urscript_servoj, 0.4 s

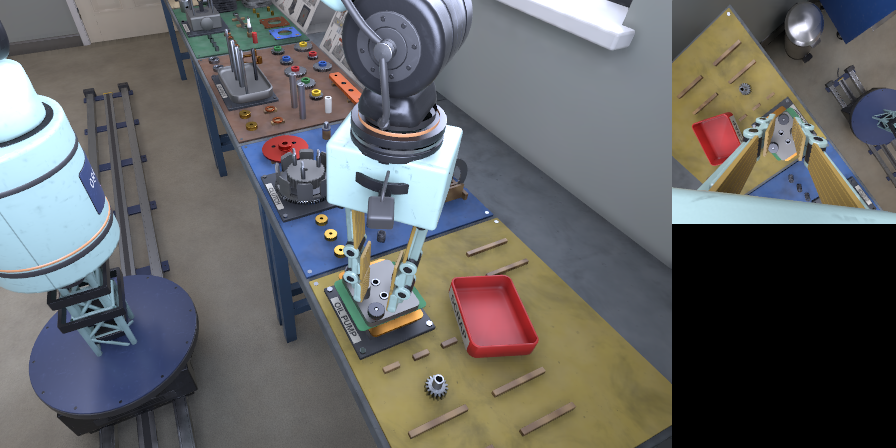R joints 51 42 96 0 42 84, 541 -637 121, 0 0 -100, -70 71 0, 34. Torso joints 152. Camera 344 -944 584, 29 66 -69, 92 -40 0
servoj([0.8953, 0.7332, 1.6718, 0.0019, 0.7404, 1.4646])
rq_move(205)
set_torso([0.152])

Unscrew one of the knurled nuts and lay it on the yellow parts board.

servoj([0.8947, 0.7603, 1.6794, 0.0019, 0.7059, 1.4650])
